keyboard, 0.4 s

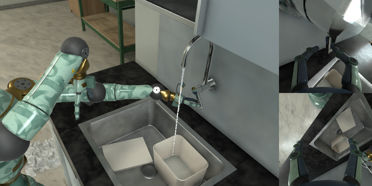R -158 445 539, 0 100 0, 22 0 97, 83, tips 0 -50 96, 0 49 97. L 234 608 742, 94 11 -32, -27 -36 -89, 25, tips 0 18 96, 0 -17 96. Camera 912, 0 60 80, 100 0 0

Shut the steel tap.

L> d6 r6 s8 x1 thumb 0 -1 0
